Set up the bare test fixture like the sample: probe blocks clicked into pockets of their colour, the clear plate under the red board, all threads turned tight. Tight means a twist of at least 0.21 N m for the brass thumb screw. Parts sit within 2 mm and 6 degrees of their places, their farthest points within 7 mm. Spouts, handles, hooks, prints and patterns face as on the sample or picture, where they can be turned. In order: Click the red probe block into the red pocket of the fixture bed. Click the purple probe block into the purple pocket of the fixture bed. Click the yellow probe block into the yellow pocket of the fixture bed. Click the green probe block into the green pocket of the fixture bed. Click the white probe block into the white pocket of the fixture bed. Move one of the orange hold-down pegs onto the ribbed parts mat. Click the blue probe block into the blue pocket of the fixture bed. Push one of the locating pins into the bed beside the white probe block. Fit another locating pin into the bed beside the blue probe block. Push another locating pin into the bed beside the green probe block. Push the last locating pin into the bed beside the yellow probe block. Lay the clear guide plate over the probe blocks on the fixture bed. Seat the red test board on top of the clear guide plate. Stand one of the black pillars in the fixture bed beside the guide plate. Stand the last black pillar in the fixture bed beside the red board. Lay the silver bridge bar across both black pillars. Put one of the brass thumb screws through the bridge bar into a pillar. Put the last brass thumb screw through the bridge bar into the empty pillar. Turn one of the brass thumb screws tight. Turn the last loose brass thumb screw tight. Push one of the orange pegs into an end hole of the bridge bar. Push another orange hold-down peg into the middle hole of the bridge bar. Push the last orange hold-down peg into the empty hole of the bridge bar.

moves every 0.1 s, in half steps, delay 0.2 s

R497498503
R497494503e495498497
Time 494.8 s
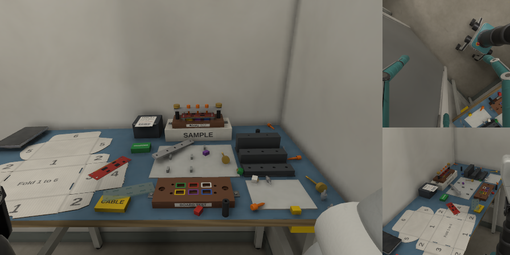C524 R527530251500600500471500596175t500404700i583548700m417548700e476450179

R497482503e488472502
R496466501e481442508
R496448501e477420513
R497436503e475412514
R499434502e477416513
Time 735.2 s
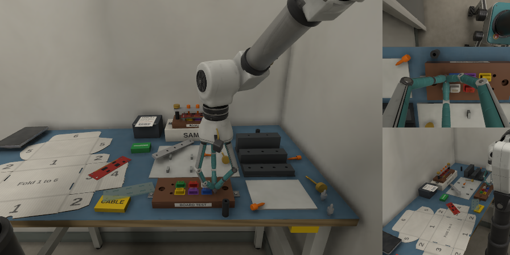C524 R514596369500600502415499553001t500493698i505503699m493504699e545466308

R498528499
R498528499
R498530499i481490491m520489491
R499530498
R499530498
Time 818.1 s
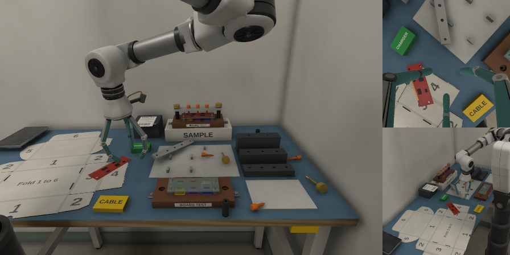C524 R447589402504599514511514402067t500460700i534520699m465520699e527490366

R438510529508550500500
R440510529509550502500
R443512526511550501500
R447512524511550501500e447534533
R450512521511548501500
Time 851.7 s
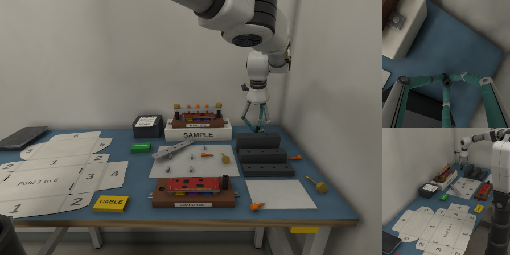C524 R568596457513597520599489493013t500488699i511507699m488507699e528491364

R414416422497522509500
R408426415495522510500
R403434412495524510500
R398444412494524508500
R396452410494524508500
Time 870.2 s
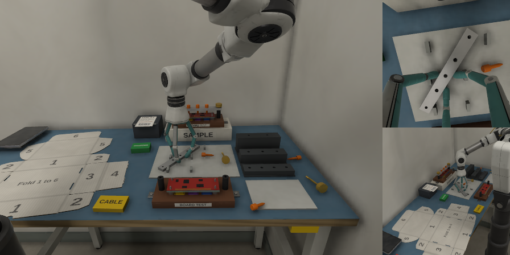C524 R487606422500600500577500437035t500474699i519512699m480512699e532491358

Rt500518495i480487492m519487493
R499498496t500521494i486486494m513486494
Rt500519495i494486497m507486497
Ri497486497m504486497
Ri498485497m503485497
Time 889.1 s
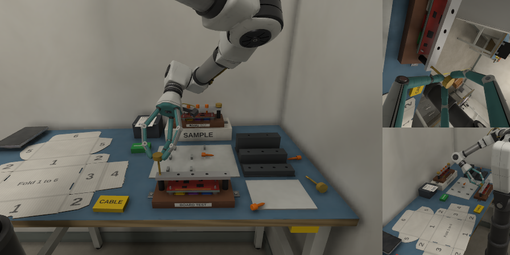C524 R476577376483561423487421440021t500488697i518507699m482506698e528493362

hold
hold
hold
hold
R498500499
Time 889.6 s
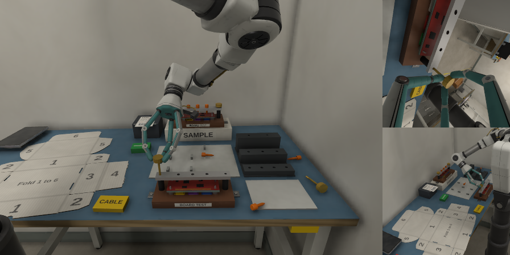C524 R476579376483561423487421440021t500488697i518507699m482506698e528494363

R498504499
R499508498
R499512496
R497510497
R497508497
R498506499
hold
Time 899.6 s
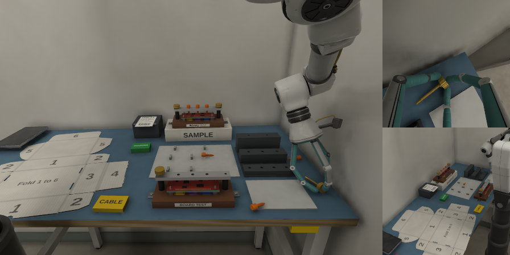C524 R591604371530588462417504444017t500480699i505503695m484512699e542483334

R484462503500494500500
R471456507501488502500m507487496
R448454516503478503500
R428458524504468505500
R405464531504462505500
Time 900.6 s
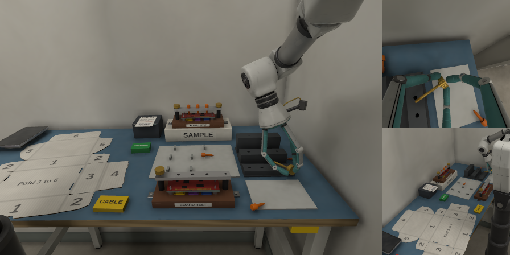C524 R570593381537590476439504421018t500480699i505503695m483511699e544476325

R373500544499454498500
R375506544499454498500
R381510542499456496500
R390514537499458496500
R407520530498462494500
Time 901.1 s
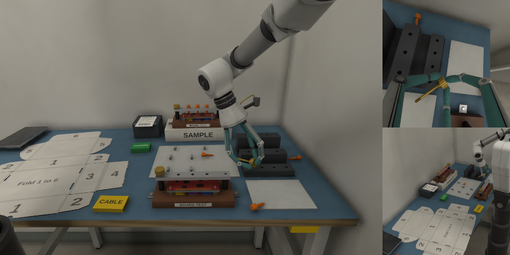C524 R545594391544589489467504406018t500480699i505503695m483511699e543477332

R427524522499468496500
R452524514499478496500
R475520506
R488522502500494500500
R494522500
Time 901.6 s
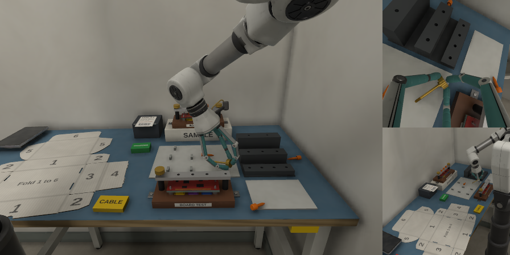C524 R530598398548588499490504401018t500480699i505503695m483511699e540482342

R498518499
R498512499
hold
hold
hold
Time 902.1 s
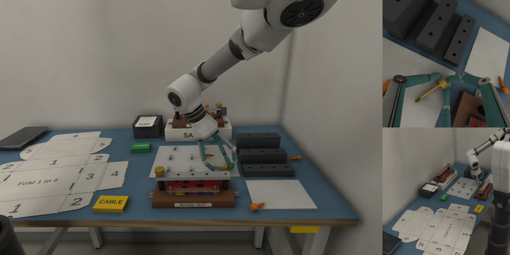C524 R529603398548588499492504400018t500480699i505503695m483511699e539484344

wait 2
R498498499t500507498m506490497
Rt500502499m502497499
Rt500499500m499500500
Rt500499500i501501500m499501500
Rt500498500i502501500m499501500
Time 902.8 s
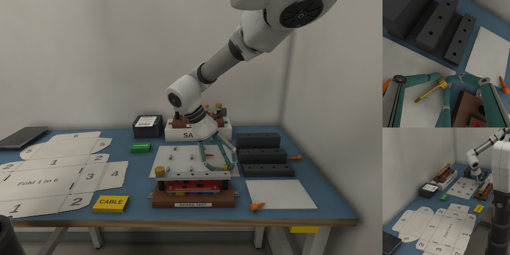C524 R529603398548588499492504400019t500480699i505503695m482511699e539485344

Rt500498500i503502500m499501500
Rt500495500i508504501m496502500
Ri512507503m496501500
Rt500498500i512507503m498500500
Ri509505502
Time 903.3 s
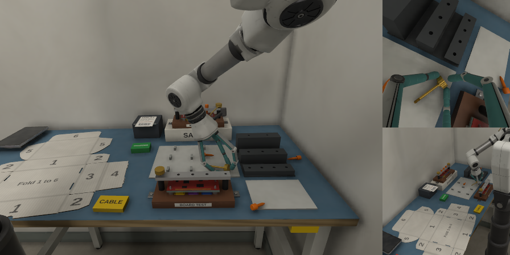C524 R529603398548588499492504400029t500475699i511506696m479513699e539485344

Ri505503501
hold
Ri501501501
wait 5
R499498498
hold
hold
R498492499500498500500
R495484497499496502500t500499500i501500500m498500500
R496472499498488509500
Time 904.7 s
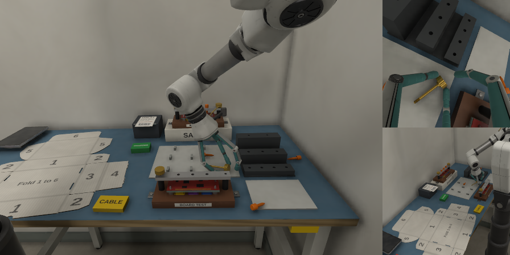C524 R529603398548588499492504400039t500474699i522513699m478513699e539485344

R498466499496482516500m499501500
R501464498495474525500
R504468499495468531500
R506470498495464533500
R506474500498464534500
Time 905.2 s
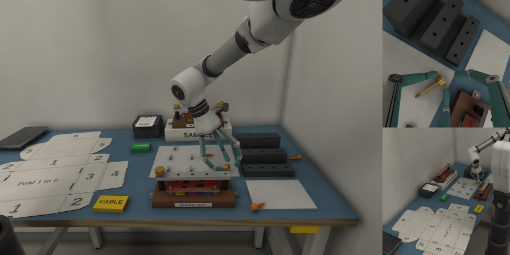C524 R528599398541591502500502400041t500473699i523513699m476514699e541481338

R506476500500462534500
R508478500500462534500
R508482500502460533500
R508484500503460532500
R508486500507460531500
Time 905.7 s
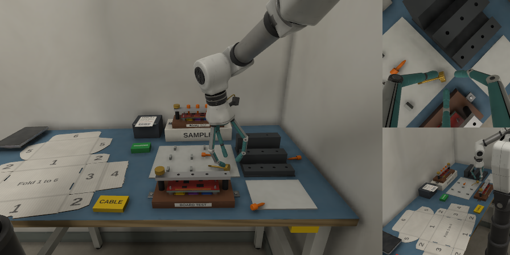C524 R528595399518598507526502403041t500473699i523513699m476514699e545474325

R508488500509460531500
R508490500511460530500
R508492500513460529500
R508494500516462531500
R508496500517462530500
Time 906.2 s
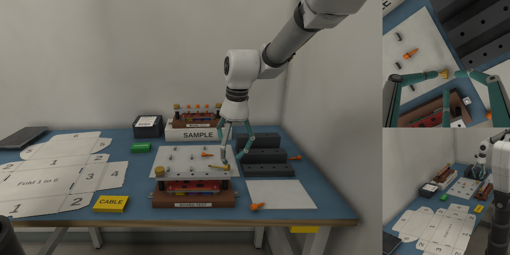C524 R529593399493599512550514415041t500473699i523513699m476514699e545472316

R508498500519462530500
R506500500521462527500
R506502500521464527500
R504500501520468525500
R502500499518474520500
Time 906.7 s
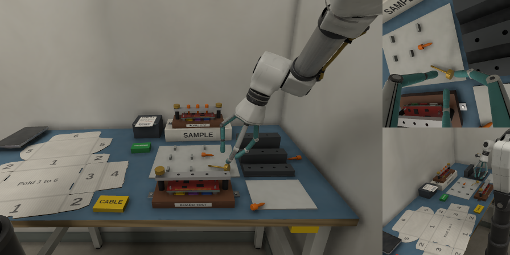C524 R529592399469593517566535433041t500473699i523513699m476514699e545472314

R501500498515480514500
hold
R498498499506494505500
hold
hold
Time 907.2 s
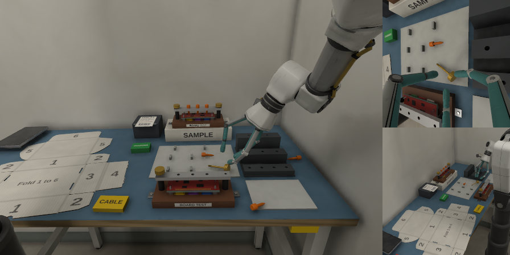C524 R529592400453586520570550450041t500473699i523513699m476514699e545474316

hold
hold
R494506500
R490518501499500498500
R486532502
R484538503
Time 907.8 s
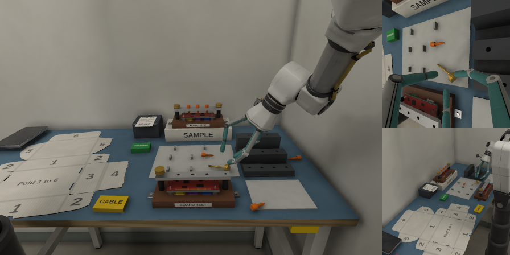C524 R529593400452585521570552451041t500473699i523513699m476514699e545475316

R484540503499500498500
R486534502
R488526502
R492516500499500498500e498508521
R494508500e498506515
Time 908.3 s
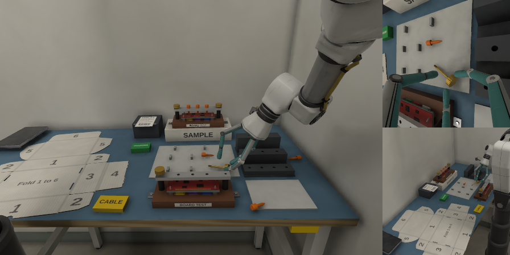C524 R527600401453586520571551451041t500473699i523513699m476514699e544478320

hold
hold
hold
hold
Rt500505500i495497500m504497500
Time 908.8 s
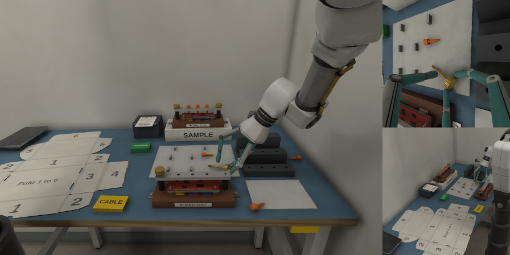C524 R526603401453586520571550451041t500473699i523513699m476514699e544479321

Rt500510500i491495500m509495500
Rt500503499i495497499m504497499
Rt500500501i499500500m499500500
Rt500503501i500501500m499501500
Rt500505500i494497499m506497499
Rt500508497i489493497m512494497
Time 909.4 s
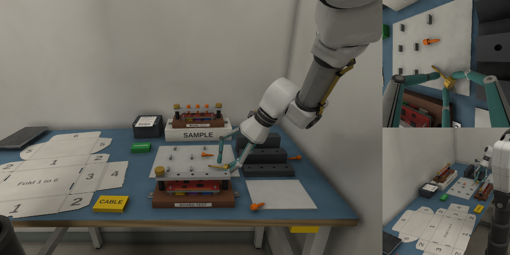C524 R526603401453586520571550451032t500478699i519511699m480511699e544479321

Rt500506497i488493496m512493496
Rm511495497
hold
hold
hold
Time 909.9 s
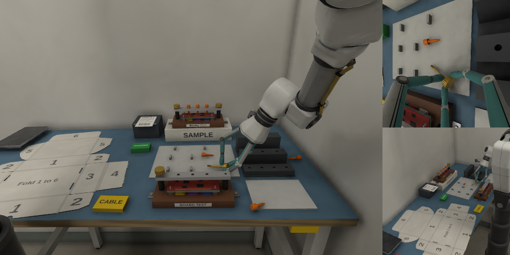C524 R526603401453586520571550451020t500488697i517506699m482507699e544479321

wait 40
R497484497498500499500
R497472497495500497500
R494448493488502493500
R491430490479506487500
R488416487471508481500
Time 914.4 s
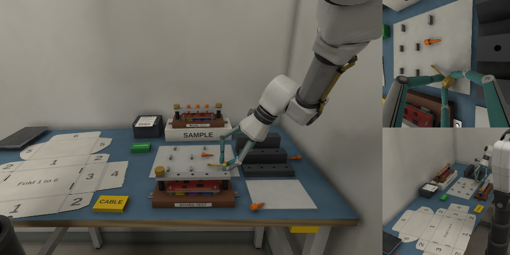C524 R526601401454587519572549450020t500488697i517506699m482507699e544478321

R488410483466510477500
R487414479463512474500
R489420476460514470500
R489428476460514470500
R486434475461514468500
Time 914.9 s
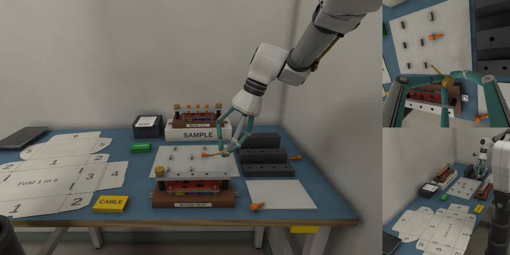C524 R525585397467594502573527438020t500488697i517506699m482506699e545472317

R486442473461514468500
R486448473463514467500
R488456472463514467500
R486462473464512465500
R485470471464512465500
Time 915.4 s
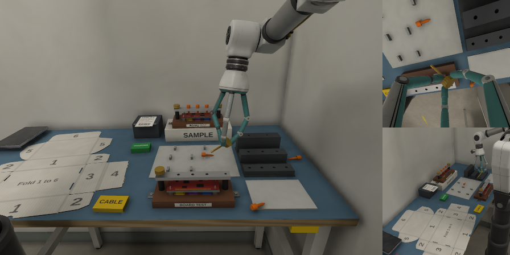C524 R524574390487597479569493428020t500488697i517506699m482506699e545471322

R485476471466512464500e489506566
R485482471466512464500e486502571
R486488473466512462500e484504572
R486492473468512462500e480512573
R486498475470512461500
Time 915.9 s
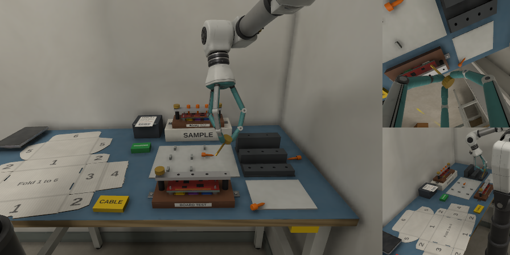C524 R523568383508589456556460428020t500488697i517506699m482506699e543472334

R486502475470510461500
R487508477470508461500
R488516481473508466500
R489520484479506471500e472518559
R492524488487504479500e478510544
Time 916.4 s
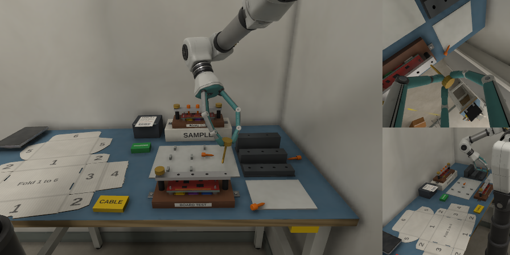C524 R522568377526573436536432436020t500488697i517506699m482506699e539475350

R495520491492502488500e483506532
R496514495e492502515
hold
hold
hold
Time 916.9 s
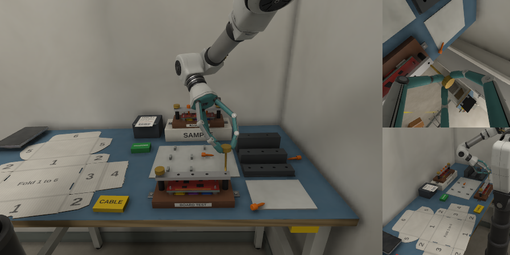C524 R521572375532564430526423442020t500488697i517506699m482506699e534478359

hold
R498498499502500499500
R499500498
R499502496504500501500
R499502496
R499504496
R499504496
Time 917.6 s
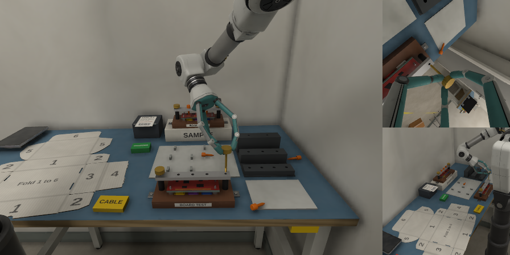C524 R522573375532565431526424441020t500488697i517506699m482506699e534478359

R498506499
R498506499
R498506499
hold
hold
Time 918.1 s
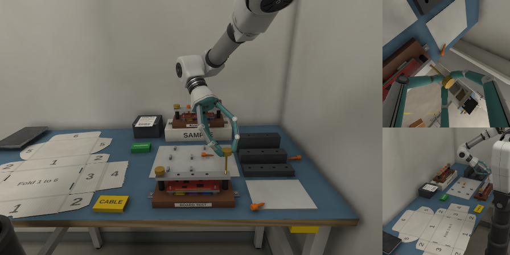C524 R522574375531565431526424440020t500488697i517506699m482506699e534478359

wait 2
R497500497
R497502497502500501500
R499506496
R499508496
R499510496
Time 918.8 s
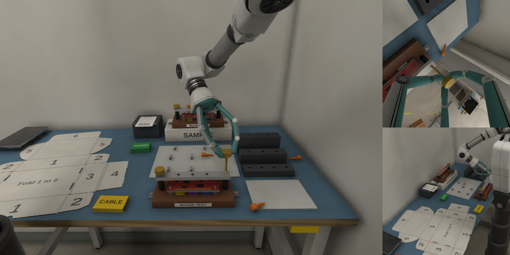C524 R522575375531566431527425440020t500488697i517506699m482506699e534478359

R498510499502500499500
R498508499
R498506499
hold
hold
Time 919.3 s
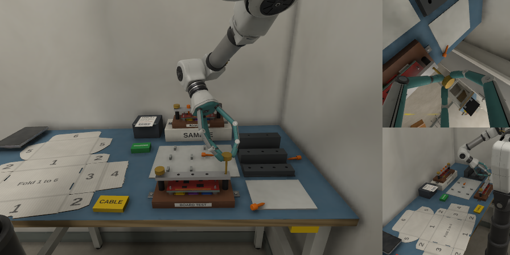C524 R522578375531567432527425439020t500488697i517506699m482506699e534479358

hold
hold
R497500497
R497504497
R497508497
R498510499
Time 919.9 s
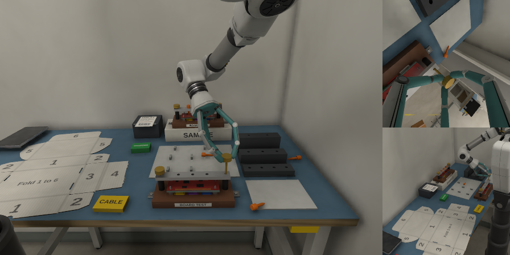C524 R522579375531567432527426439020t500488697i517506699m482506699e534480359

R498510499
R498508499
hold
hold
hold
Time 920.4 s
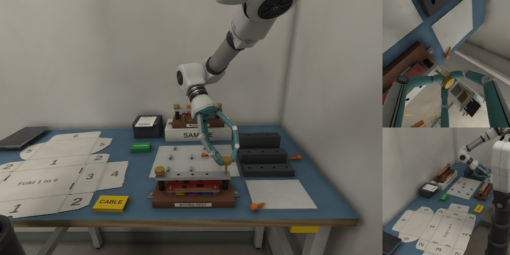C524 R522581375531567432527425439020t500488697i517506699m482506699e533481359

hold
R497498497507500502500
R497498497512500505500
R500500494524500510500
R500502492531500514500
R502504491539500518500
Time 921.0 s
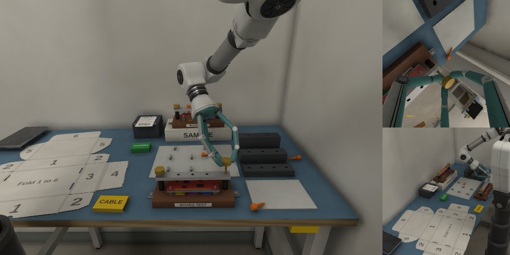C524 R522582375530570435528428436020t500488697i517506699m482506699e534480358

R501508489543500518500
R501510489543500518500
R499512490541500517500i490498497
R500510492532500515500
R498508494524500511500
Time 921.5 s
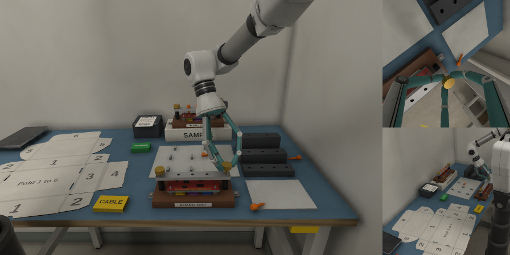C524 R522585374521588457535452420021t500486697i517506699m482506699e542475340

Rm510498497
Ri493498498m507498498
Rt500501500i497499500m502499500
Rt500499500i501500500m499500500
Ri501501500m499501500
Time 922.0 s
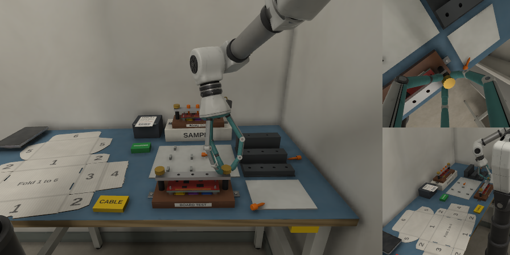C524 R522587375515594469538465414022t500486697i518506699m482507699e544473329

Rt500498500i501501500m499501500
Rt500498500i502502500m498502500
Rt500493500i504504500m496503500
Rt500492501i503505500m497504500
Ri502504500m499504500
